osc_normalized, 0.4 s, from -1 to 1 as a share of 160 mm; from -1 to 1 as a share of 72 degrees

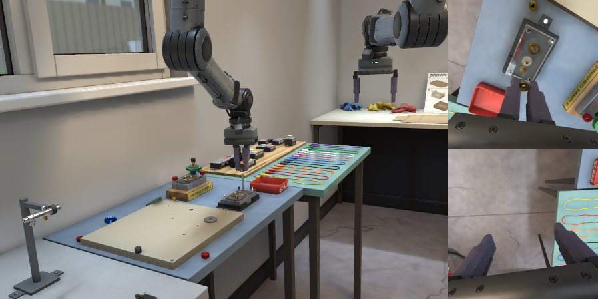R 508 -95 1099, 0 0 -100, 0 100 0, 94. L 333 281 910, -1 0 -100, -12 99 0, 15. Base. Camera -828 -188 1239, 89 40 -21, 40 -91 -6

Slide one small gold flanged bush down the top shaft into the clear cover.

[0.000, 0.000, 0.000, 0.000, 0.000, 0.000, -1.00, -0.001, -0.002, -0.041, 0.000, 0.000, 0.000, 0.99, 0.000, 0.000, 0.000]
